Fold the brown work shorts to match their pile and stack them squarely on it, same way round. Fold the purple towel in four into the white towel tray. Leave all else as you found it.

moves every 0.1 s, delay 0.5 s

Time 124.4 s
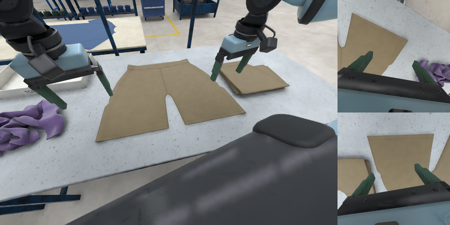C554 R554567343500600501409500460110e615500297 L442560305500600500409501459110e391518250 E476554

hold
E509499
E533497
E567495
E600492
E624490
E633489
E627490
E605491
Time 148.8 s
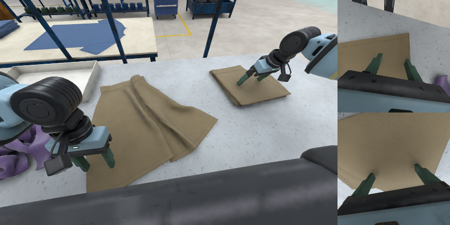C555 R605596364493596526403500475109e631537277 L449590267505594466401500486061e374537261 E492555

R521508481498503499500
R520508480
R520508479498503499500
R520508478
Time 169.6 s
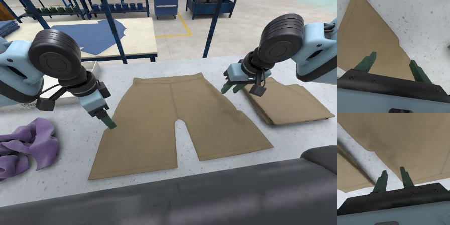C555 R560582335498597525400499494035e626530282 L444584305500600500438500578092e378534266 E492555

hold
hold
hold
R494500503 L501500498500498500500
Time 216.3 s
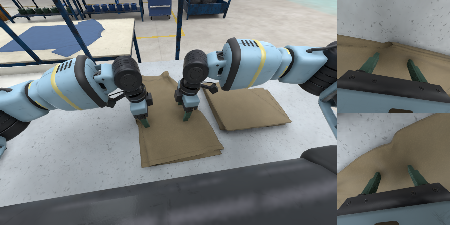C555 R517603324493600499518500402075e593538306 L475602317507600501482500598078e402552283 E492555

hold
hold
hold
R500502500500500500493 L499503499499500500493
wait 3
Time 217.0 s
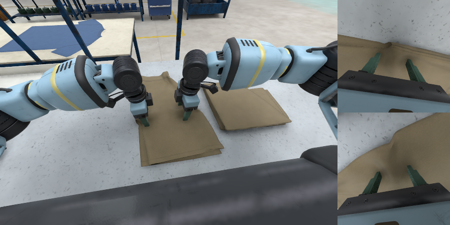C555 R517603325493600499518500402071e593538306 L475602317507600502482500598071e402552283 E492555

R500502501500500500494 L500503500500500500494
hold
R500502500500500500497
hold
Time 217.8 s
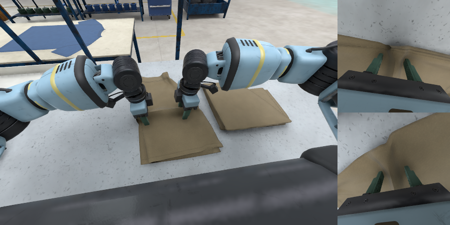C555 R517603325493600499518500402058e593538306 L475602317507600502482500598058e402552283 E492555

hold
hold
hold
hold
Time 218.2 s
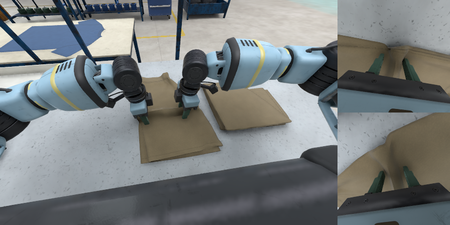C555 R516603325493600499518500402052e592538306 L475602317507600501482500598052e402552283 E492555

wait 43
R501502500501500501493 L500503499500500501493
hold
R500502501500500500500
R500502501
hold
L500503500
R500502501500500500494 L500503500499500500494
hold
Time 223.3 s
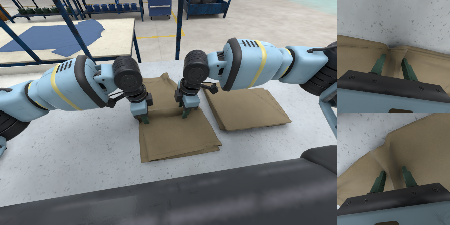C555 R517603324493600500519501402045e593538306 L475602317507600502482499598045e402551283 E492555

hold
R501502500500501500497
hold
R500502500500500500500
hold
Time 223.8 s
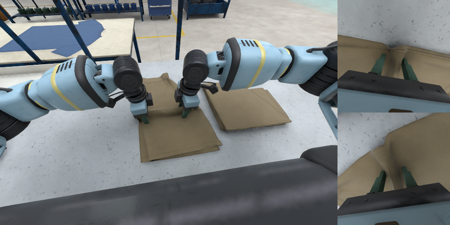C555 R516603325493600499519500402045e593538306 L475602317507600502482500598041e402551283 E492555

hold
hold
R501502501500500500503
R501502501500500500496 L500503500500500500493
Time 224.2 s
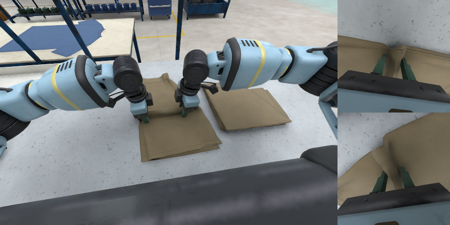C555 R516603324493600499518500402036e593538306 L475602317507600501482500598039e402551283 E492555

R500502500
hold
R500502500500500500497
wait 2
R501502500500500500496 L500503499499500500493
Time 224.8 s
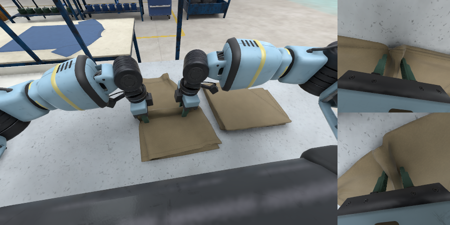C555 R517603325493600499518501402033e593538306 L475602317507600502482499598032e402551283 E492555

hold
R500502501500500500497
L500503500
R500502500499500500495 L500503500500500500493
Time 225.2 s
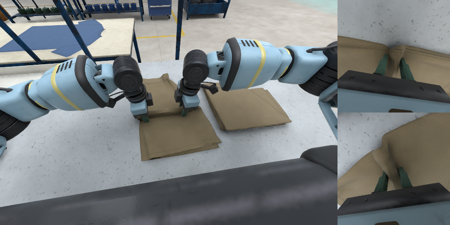C555 R516603325493600499518501402030e593538306 L475602317507600502482499598032e402551283 E492555

hold
R501503500
hold
R501503500500500500493 L500503499499500500493
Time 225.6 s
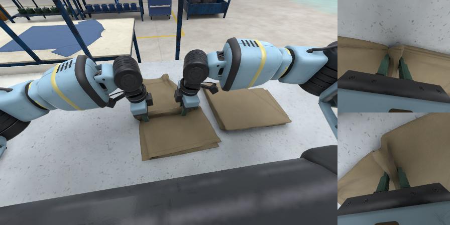C555 R516603325493600500518501402024e593538306 L475602317507600501482500598026e402551283 E492555

hold
hold
hold
R501503500500500499493 L500503500500500500493
hold
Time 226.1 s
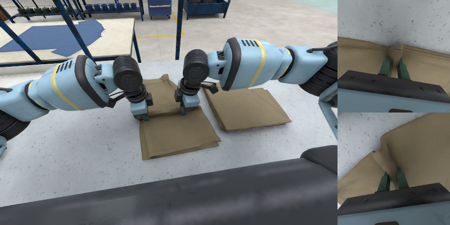C555 R516603325493600499518500402020e593538306 L475602317507600502482499598020e402551283 E492555

hold
hold
R501504500499500500495
hold
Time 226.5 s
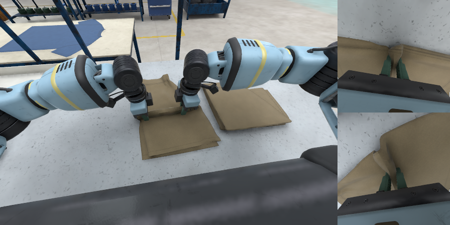C555 R516603325492600499519501402011e593538306 L475602317507600501482500598010e402551283 E492555

hold
hold
hold
hold
hold
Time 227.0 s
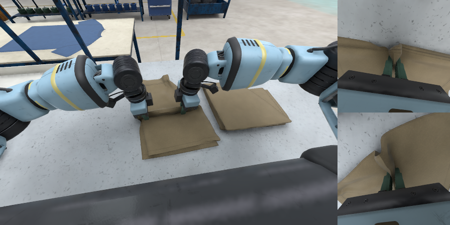C555 R516603325493600499519501402009e593538306 L475602317507600502482499598009e402551283 E492555

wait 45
R501499500500501499500 L500498500
R501493500 L500493500
R501487501501500500500 L500486500
R501481500501500500500 L499480500501500500500
R501478500 L499478499
R501477500501501500500 L499478499501500500500e499485501
R502478500e502486498 L500478500
R501478500501500500500e501485498 L499479500
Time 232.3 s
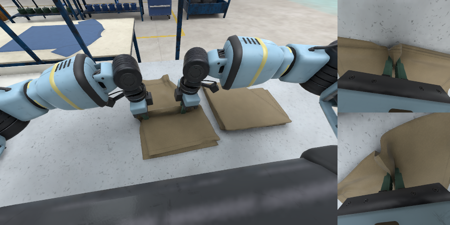C555 R516601324493600499518500402008e593537306 L475601317507600501482500598008e402551283 E492555

R501478500 L499478500501500501500
R501478500501500500500 L499478501
R501479501502501500500 L499479500501500501500
R501479501503501500500 L499479500502500500500
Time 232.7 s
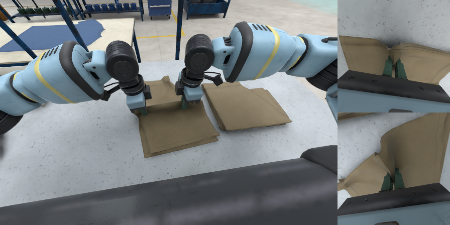C555 R517592324493600500518502402008e594533305 L475591317507600503482498598008e402546283 E492555

R501478501503501500500 L499479501503500501500
R501478501504501500500 L498478501504500501500
R501478501504501500500 L499478502504500501500
R501477502504500500500e500485496 L499478503504500501500
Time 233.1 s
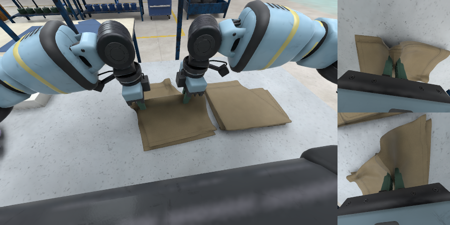C555 R517583324492600502518503402008e594528304 L475582317507600504482497598008e402540284 E492555

R501478502504500500500 L498478503505500501500
R500478503505501501500 L498478503505500501500
R500478503505501501500 L498478504504500501500
R501478503505501500500 L499478505504500501500e502484498
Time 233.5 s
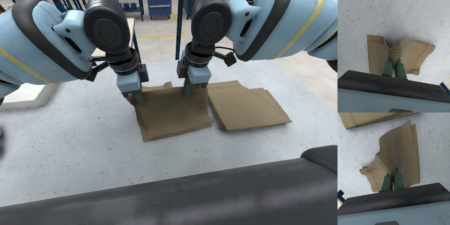C555 R516574325492599507517508402008e595523303 L475573317506599508482493598008e402536284 E492555

R501478503505501500500 L499478505505500501500
R500478504505501501500 L498478504505500501500
R500479504505501501500 L498479505505500501500
R500478504505502500500 L498479506505501501500e501479495
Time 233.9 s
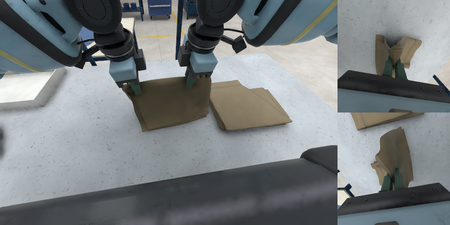C555 R516564325491599513516514402008e595518302 L475563318505599515482486597008e403530284 E492555

R500478505505502500500 L498479506505501501500e500475493
R500478505505501501500 L498478506505500501500e501479494
R500478506506501501500 L498478507505500501500
R500480506505502501500 L498480507505500502500
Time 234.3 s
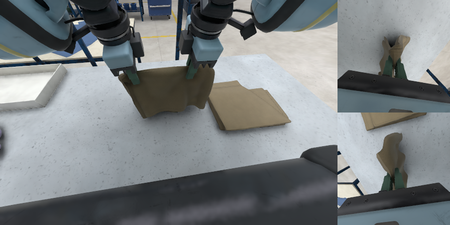C555 R516555327490598520515521403008e595514300 L475554320504598522483480596008e404525283 E492555

R500483505504502501500 L498484506505500501500
R500488504503501501500 L499489505503500501500
R500494502502500500500 L499494503502500501500
hold
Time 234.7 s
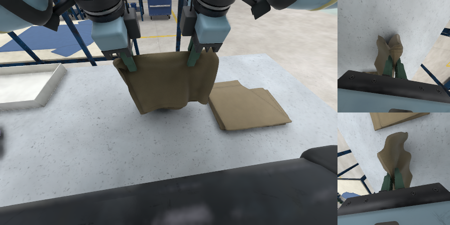C555 R516546329489596527513528405008e594509299 L474545322503596529484472595008e404516281 E492555

hold
L499499500
L499499500500500500500
hold
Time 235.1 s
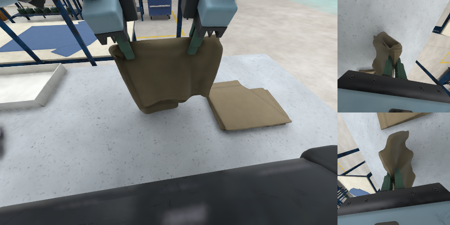C555 R516539331489594532510533406008e594506298 L474538325502594534485467593008e405512280 E492555

hold
hold
hold
hold
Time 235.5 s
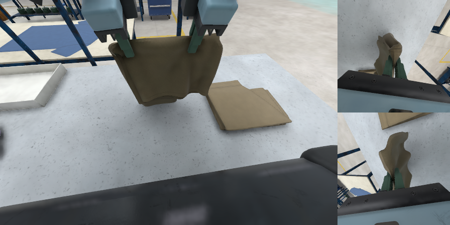C555 R516538331489594533511534406007e593506298 L474537325502594535485466593008e405512280 E492555

hold
hold
hold
hold
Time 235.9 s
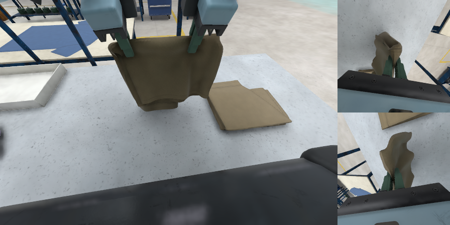C555 R516538331489594533511534407008e593506298 L474537325502594535485466593008e405512280 E492555

hold
hold
hold
hold
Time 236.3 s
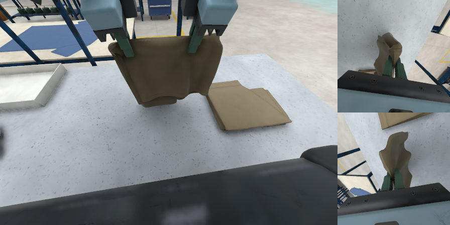C555 R516538331489594533511534407007e593506298 L474537325502594535485466593008e405512280 E492555

hold
hold
hold
hold
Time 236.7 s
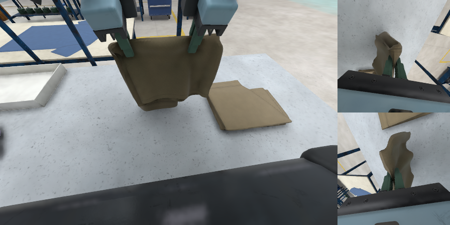C555 R516538331489594533511534407007e593506298 L474537325502594535485466593008e405512280 E492555

hold
hold
hold
hold
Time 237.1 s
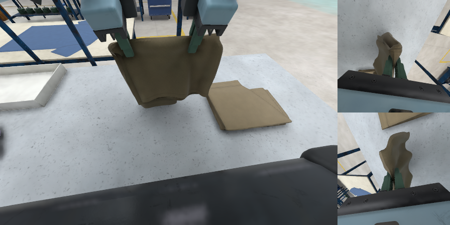C555 R516538331489594533511534407007e593506298 L474537325502594535485466593008e405512280 E492555

hold
hold
hold
hold
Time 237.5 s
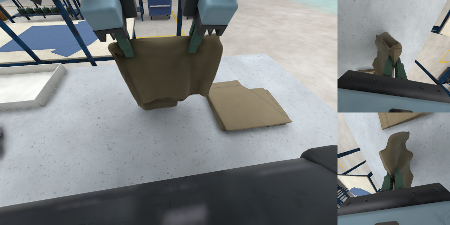C555 R516538331489594533511534407007e593506298 L474537325502594535485466593008e405512280 E492555

hold
hold
hold
hold
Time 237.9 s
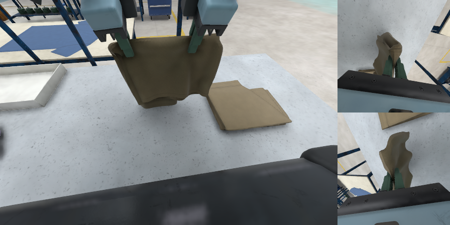C555 R516538331489594533511534407007e593506298 L474537325502594535485466593008e405512280 E492555

hold
hold
hold
hold
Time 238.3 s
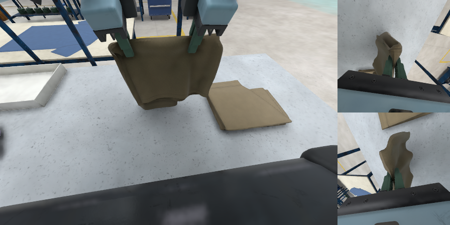C555 R516538331489594533511534407007e593506298 L474537325502594535485466593008e405512280 E492555

hold
hold
hold
hold
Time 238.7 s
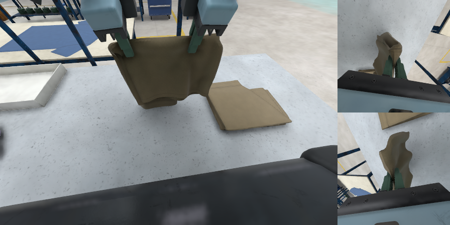C555 R516538331489594533511534407007e593506298 L474537325502594535485466593008e405512280 E492555

hold
R500499502 L499500501
R499499506501500500500e499497499 L498500506501500500500
R497499512502500500500 L496500512502500501500
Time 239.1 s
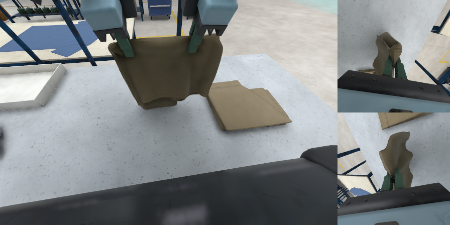C555 R516538331489594533511534407007e593506298 L474537325502594535485466593008e405512280 E492555

R495498518503501500500 L494500518502500501500
R493499523503501500500 L493499523503500501500
R493499524503500500500 L493499525503500501500
R493498525503500500500 L493498525503500501500
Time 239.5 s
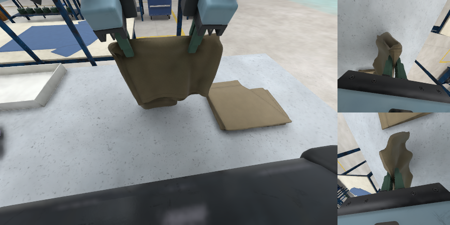C555 R516538331489594533511534407007e593506298 L474537325502594535485466593008e405512280 E492555

R492498525504500500500 L493498524503499501500
R492499525504500500500 L493498524504499501500
R493499524504500500500e489499503 L494499524504500501500e504498500
R493498524503500500500e488498502 L494499524504500501500
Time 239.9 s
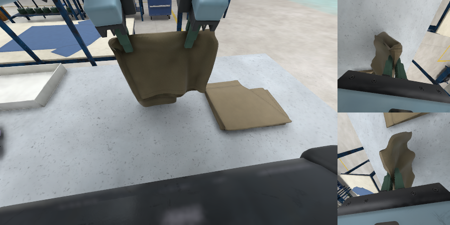C555 R514538338489593536510537408007e590506299 L472537332501593538485463592008e406513281 E492555

R492497524504500501500 L493498524504500501500
R492498524504500501500 L493498524503500501500
R492499524503500500500 L494499524503500501500
R493499524503501500500 L494498525504500501500
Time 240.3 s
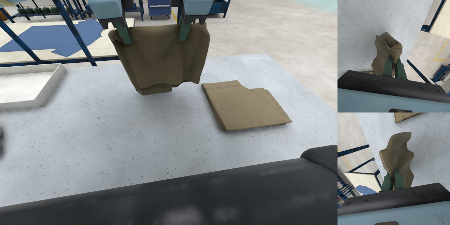C555 R511537349489591540510541409007e585507301 L468536343500591541485459590008e408514282 E492555

R493499524504501500500 L493498524504500501500
R492498524504500500500 L494498524504500501500
R492498523504500500500 L494498524503500501500
R493499523504500500500 L494498523503500501500
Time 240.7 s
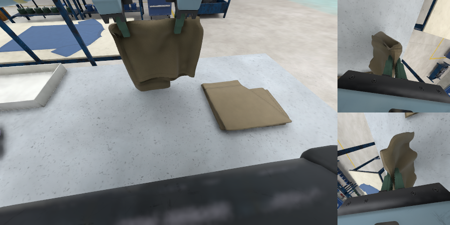C555 R508537359489589544510545411007e580507302 L465536353498589545486455588008e410513283 E492555

R494499518 L495499518503500501500
R496499512502500500500e490498500 L497499513
R498498506 L499499506
hold
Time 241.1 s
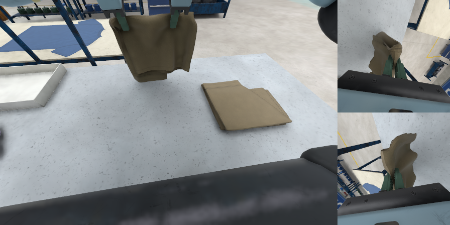C555 R505536370490587548510549413007e572508304 L463535364497587550486450586008e414514284 E492555

L500499500501499500500
hold
hold
L500500499
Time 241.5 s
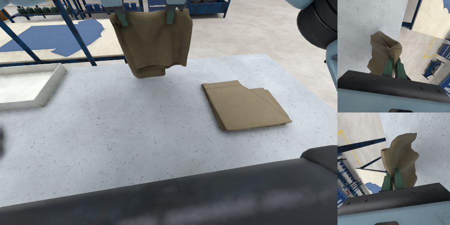C555 R503536378490585551510552415007e566509305 L460535372496585552487448584008e419515286 E492555

hold
B500498500
B499494500
B498490500
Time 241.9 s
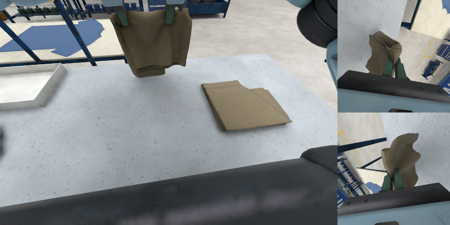C555 R502536379490585552510553416007e566509305 L460535373496585553486447584008e419515286 E492555

R502499500501500501500 B497487500
B496483500
B496480500
B496477500
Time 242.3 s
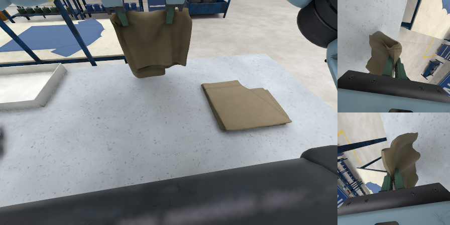C555 R503536379490585552510553416007e566509305 L460535372496585553486447584008e419515286 E492555

R500500500 B495475500
B494472500
B494469501
B494467501
